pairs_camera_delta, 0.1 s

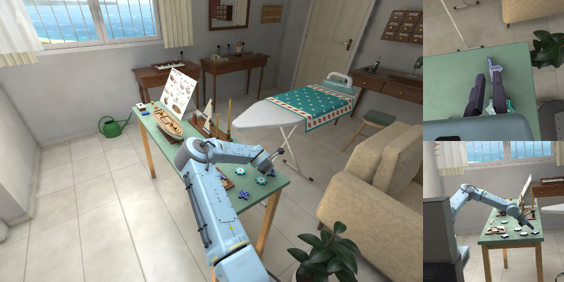R 291 140 976, 53 40 75, 59 46 -67, 14. Base. Camera 724, 0 -82 -58

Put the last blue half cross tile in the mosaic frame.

position x=-1 y=+12 z=+9 | base forward=+0 left=+0 turn_left=+0.0
